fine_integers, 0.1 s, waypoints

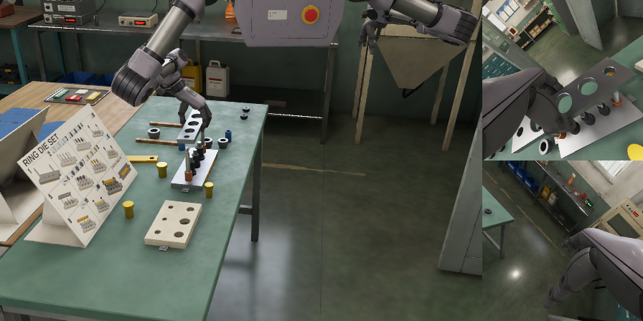R 449 -425 376, 0 0 -100, 100 0 0, 96, tips 15 -12 123, 26 105 124, 5 106 125, -16 106 122, -40 102 103. L 173 264 180, 0 0 -100, 26 97 0, 48, tips 16 -14 125, 23 -78 125, 5 -76 125, -14 -78 122, -35 -78 109. Base. Camera -1330 258 869, 87 -9 -48, -10 -100 2
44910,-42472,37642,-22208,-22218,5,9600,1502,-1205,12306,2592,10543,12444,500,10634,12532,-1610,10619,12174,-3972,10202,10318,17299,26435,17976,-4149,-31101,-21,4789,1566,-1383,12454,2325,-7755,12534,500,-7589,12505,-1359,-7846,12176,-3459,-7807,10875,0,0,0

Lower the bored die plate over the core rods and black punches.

44948,-42444,37711,-22209,-22218,6,9600,1499,-1201,12307,2592,10539,12445,500,10631,12533,-1610,10615,12175,-3972,10200,10320,17266,26309,17019,-4099,-31072,4,3353,1765,-4787,11626,2229,-5898,12234,500,-6870,12313,-1365,-7414,12102,-3565,-7439,10900,35,32,0
